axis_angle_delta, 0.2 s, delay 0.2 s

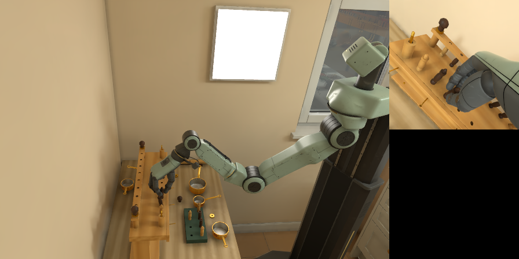R 727 -272 291, 2 -1 -100, 99 -11 2, 6, tips 20 43 148, 31 67 150, 8 69 150, -14 52 68. Base. Camera 1056 593 1147, -41 -76 -51, -89 45 5

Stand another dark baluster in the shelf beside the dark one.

position: 0.1 -0.1 1.6; rotation: 0.15 0.99 0.00 7.8; gripper: 1.0; thumb: 0.0 -0.3 0.0; index: 0.0 0.3 0.0; middle: 0.0 0.3 0.0; ring: 0.0 -0.1 0.0
